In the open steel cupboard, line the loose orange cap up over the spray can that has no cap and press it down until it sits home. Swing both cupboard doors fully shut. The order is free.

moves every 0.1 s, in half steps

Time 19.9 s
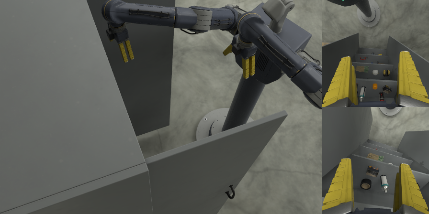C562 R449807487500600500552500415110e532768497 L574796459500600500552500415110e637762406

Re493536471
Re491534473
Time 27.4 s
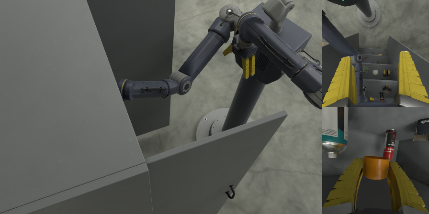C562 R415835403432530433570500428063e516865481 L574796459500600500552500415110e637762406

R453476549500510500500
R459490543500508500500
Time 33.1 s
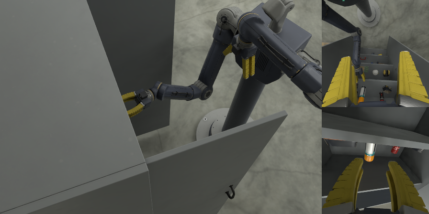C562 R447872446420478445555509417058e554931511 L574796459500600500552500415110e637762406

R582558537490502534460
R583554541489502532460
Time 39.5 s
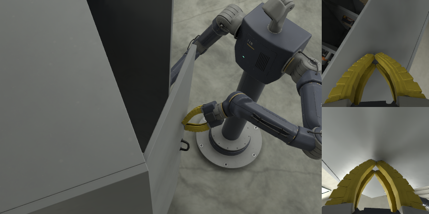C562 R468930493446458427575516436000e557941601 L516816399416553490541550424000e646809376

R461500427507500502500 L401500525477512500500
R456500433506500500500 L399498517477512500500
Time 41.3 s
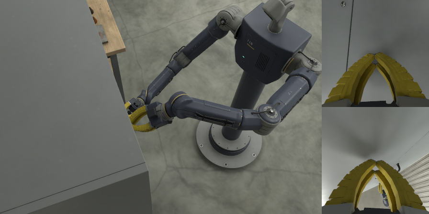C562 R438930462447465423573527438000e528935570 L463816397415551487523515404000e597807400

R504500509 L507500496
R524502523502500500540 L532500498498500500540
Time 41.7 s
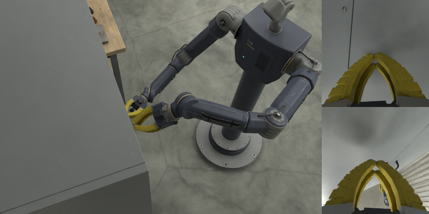C562 R444930468447466422573527438000e532937576 L471816397415550487523515404000e603806396

R551500545500500500540 L568500499500500500540
R549498545498500500540e540510554 L568498499500500500540
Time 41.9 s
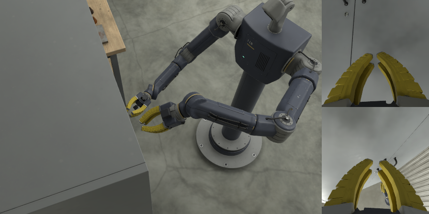C562 R449930472447466422573528438016e537938582 L476816397414550487523514404010e610805391

R542500537498500500540e534506545 L557500498501502498540
R532500529498500500540 L543502499501502498540
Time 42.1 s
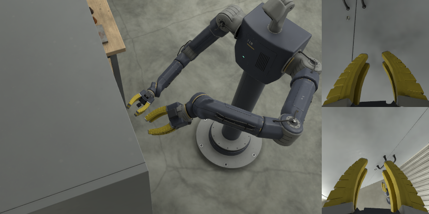C562 R454930477447466422573527438049e540939587 L484816397414550487523514404043e616805388

R518500514500500500540 L523502500500500498540
R505500505500500500540 L508500500500500500540
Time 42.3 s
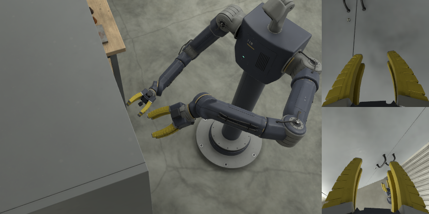C562 R456930478447466422573527438077e543939589 L486816397415550487523514404070e619804387

R500500500498500500540 L500500500500500500540
L500500500500500500533
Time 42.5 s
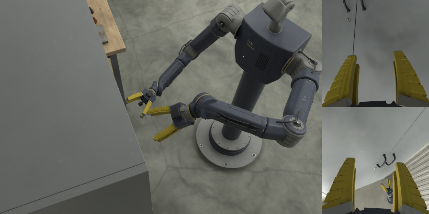C562 R456930478447466423573527438103e543939589 L486816397415550487523514404097e619805386

hold
hold
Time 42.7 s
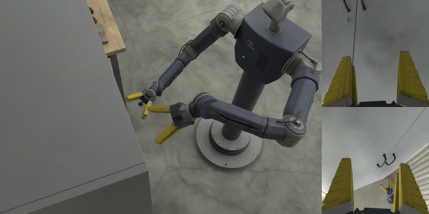C562 R456930478447466423573527438110e543939589 L486816397414550487523514404110e619804386

hold
hold
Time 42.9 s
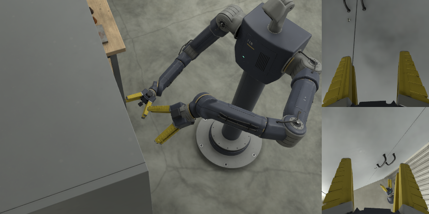C562 R456930478447466423573527438110e543939589 L486816397415550487523514404110e619804386

hold
hold
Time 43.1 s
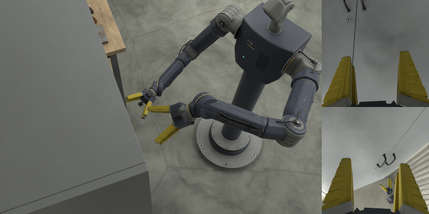C562 R456930478447466423573527438110e543939589 L486816397415550487523514404110e619804386

hold
hold
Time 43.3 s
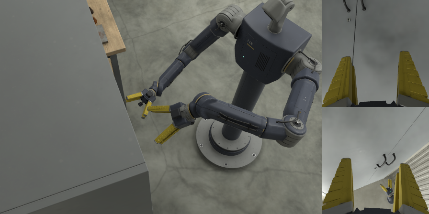C562 R456930478447466423573527438110e543939589 L486816397415550487523514404110e619804386

hold
hold
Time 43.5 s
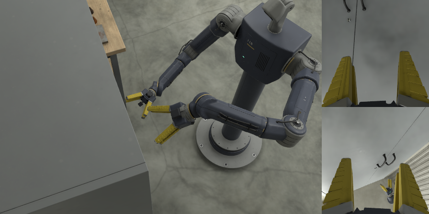C562 R456930478447466423573527438110e543939589 L486816397415550487523514404110e619804386

done
